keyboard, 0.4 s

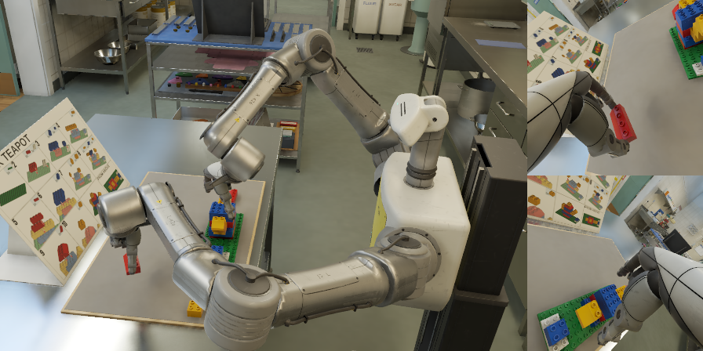R -93 704 1078, 1 98 18, -52 -15 84, 70, tips 9 -8 133, 16 110 135, 6 47 80, -11 43 71. L -280 753 909, 0 100 0, 36 0 -93, 39, tips 12 -12 134, 17 -86 135, 7 -48 68, -11 -46 60. Base. Camera 1702, 2 50 87, 100 -3 0

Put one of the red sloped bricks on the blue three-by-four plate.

R> a2 w16 i5 e22 j5 z3 L> x15
